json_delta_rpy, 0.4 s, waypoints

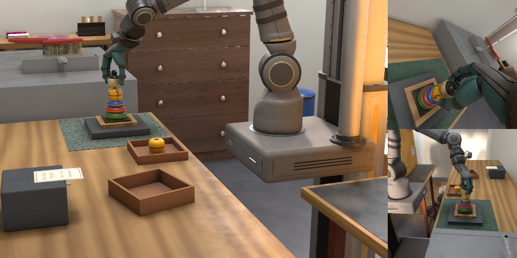R 466 -160 141, -1 2 -100, 44 -90 -2, 42, tips 13 12 105, 20 67 105, 5 67 105. Base. Camera 727 1408 449, -28 -92 -27, -96 29 0

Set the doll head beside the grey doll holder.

{"arm": {"position": {"x": 1.3, "y": -0.9, "z": 2.2}, "rotation": {"roll": -1.2, "pitch": -0.5, "yaw": -61.1}, "thumb": {"thumb_x": 0.5, "thumb_y": -0.1, "thumb_z": 0.0}, "index": {"index_x": 0.0, "index_y": -0.1, "index_z": 0.0}, "middle": {"middle_x": 0.0, "middle_y": 0.1, "middle_z": 0.0}}, "base": {"forward": 0.1, "left": 0.3, "turn_left": 0.0}}
